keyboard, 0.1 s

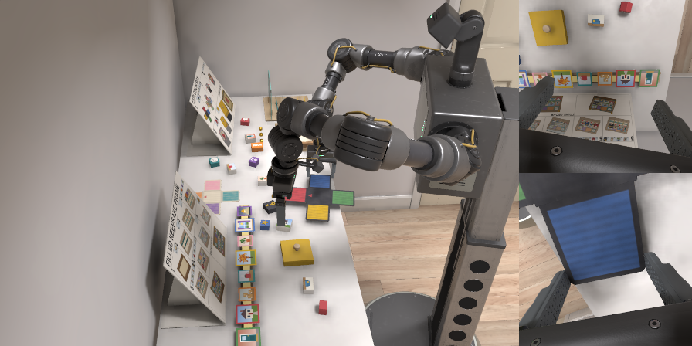R 210 1289 1692, 0 100 0, -99 0 14, 84. L 47 953 1109, 0 100 0, -19 0 -98, 110. Base. Camera 1321, -1 60 80, 100 2 0

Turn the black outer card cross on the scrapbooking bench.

R> d5 f1 w12 e5 x4
